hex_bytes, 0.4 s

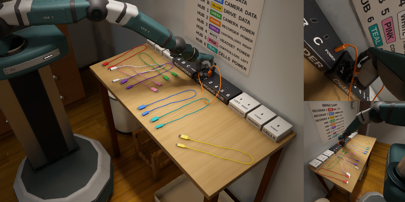R 219 856 1074, 30 92 -24, 84 -13 53, 4, tips 16 33 106, 20 60 109, 6 45 62. Base. Camera 897, -3 68 73, 100 5 0

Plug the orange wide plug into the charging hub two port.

8017F4825800800800FFF800800800800800800800800800800800800
